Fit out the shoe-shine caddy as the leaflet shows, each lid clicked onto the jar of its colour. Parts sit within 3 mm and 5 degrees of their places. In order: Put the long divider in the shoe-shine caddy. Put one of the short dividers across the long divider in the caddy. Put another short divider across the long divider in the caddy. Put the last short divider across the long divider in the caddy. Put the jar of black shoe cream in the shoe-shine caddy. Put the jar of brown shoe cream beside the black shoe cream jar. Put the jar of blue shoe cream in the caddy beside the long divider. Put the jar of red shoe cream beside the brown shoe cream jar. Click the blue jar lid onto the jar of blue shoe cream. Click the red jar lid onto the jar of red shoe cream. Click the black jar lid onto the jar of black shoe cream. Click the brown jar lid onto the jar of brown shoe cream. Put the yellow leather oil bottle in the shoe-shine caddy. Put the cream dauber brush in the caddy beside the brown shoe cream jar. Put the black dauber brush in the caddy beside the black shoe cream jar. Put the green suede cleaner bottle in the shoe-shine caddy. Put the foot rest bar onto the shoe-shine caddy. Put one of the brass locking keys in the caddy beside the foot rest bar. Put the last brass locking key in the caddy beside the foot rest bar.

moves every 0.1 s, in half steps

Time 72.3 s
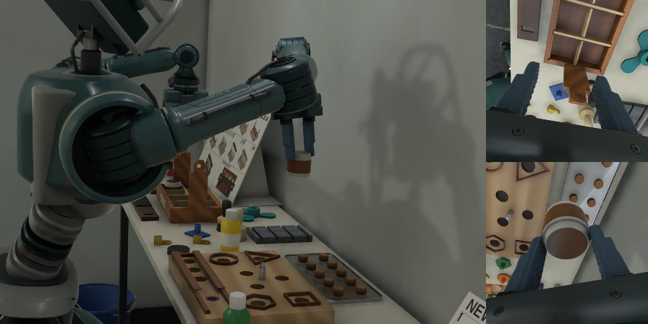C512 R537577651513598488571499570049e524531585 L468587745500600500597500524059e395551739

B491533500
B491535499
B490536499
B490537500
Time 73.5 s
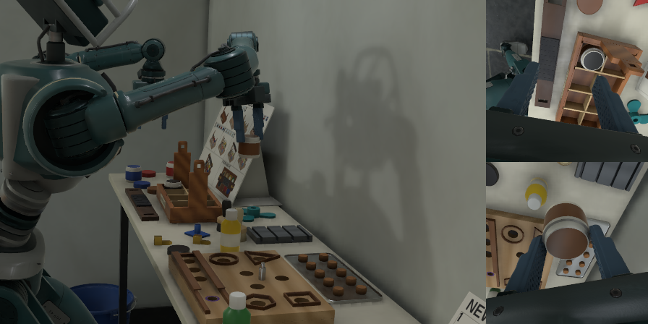C512 R509577695513598488572499570049e497531627 L441587789500600500597500524059e368551782

B489542500
B489542500
B489541500
B489541500
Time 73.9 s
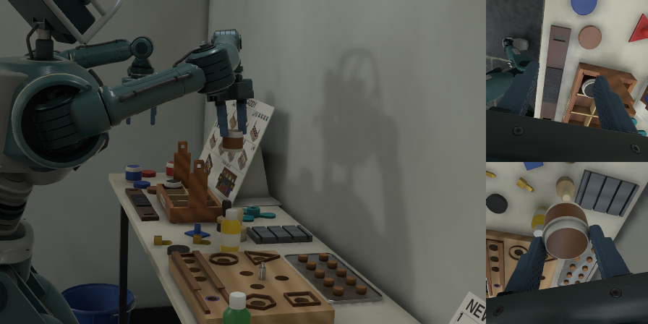C512 R501577708513598488572499570049e487531642 L432587803500600500597500524059e358551797

B489540500
B489540499
B489539499
B490539500
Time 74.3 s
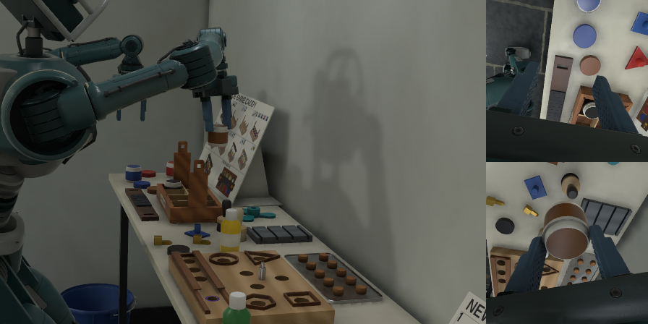C512 R490577725513598488572499570049e478531657 L422587819500600500597500524059e349551812

B490537500
B490536500
B490535500
B491534500
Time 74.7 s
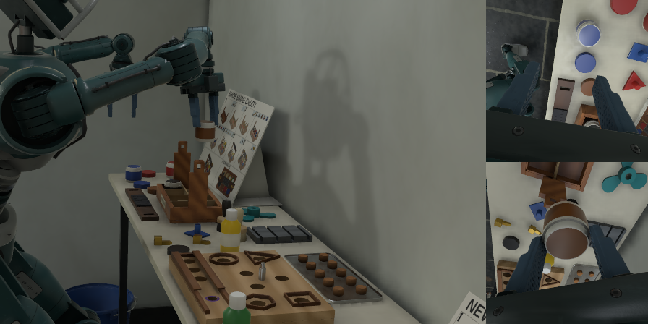C512 R482577737513598488572499570049e469531670 L414587831500600500597500524059e340551825

B492532500
B492530500
B492529500
B492527500
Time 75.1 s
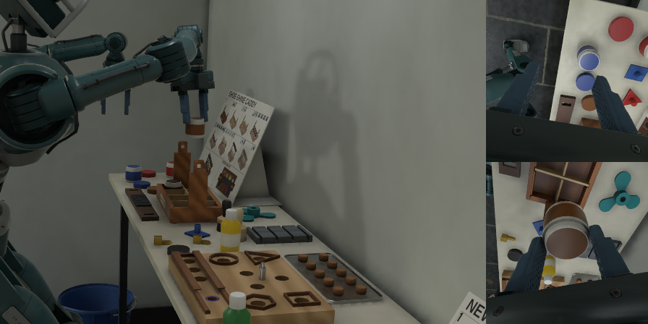C512 R474577750513598488572499570049e462531682 L406587844500600500597500524059e333551837

B493525500
B494523500
B495521500
B495519500
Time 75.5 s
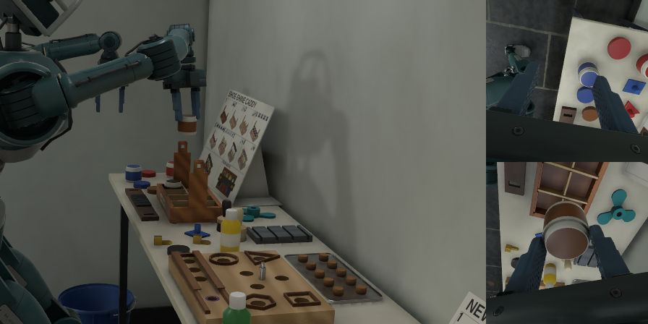C512 R469577758513598488572499570049e457531690 L400587853500600500597500524059e328551845

B495518500
B496516500
B497513500
B497510500
